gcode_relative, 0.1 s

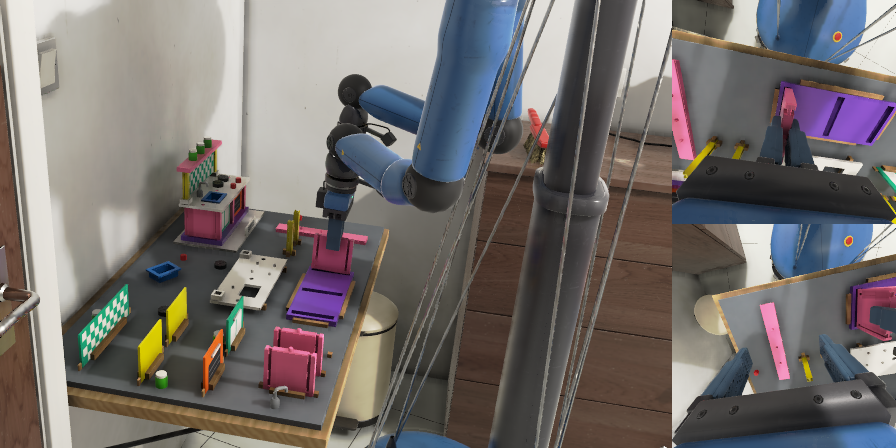R 327 -259 916, 0 0 -100, 0 100 0, 94. L 319 -90 854, 4 0 -100, -2 100 0, 11. Base. Camera 76 1354 1536, 15 -90 -40, -98 -20 7

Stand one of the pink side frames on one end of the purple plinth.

T2 G91 G1 X-0.7 Y0.1 Z-0.5 A0.0 B0.0 C0.0 S0.0
